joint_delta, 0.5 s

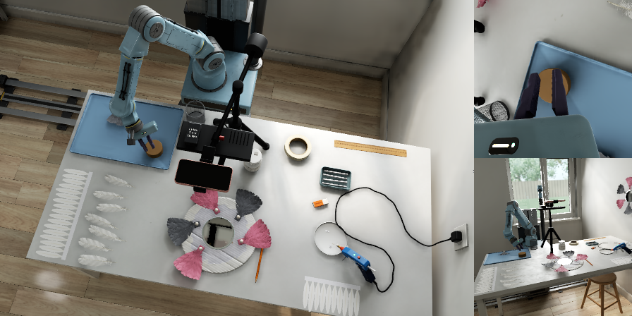R joints 48 31 18 118 -112 -45 -96, 513 -156 84, 46 48 -75, 52 -83 -21, 20. Torso joints 383. Base. Camera 1147 266 1617, -40 -4 -92, -18 98 4

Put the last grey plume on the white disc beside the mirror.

R657453484618594509303500 B500500500
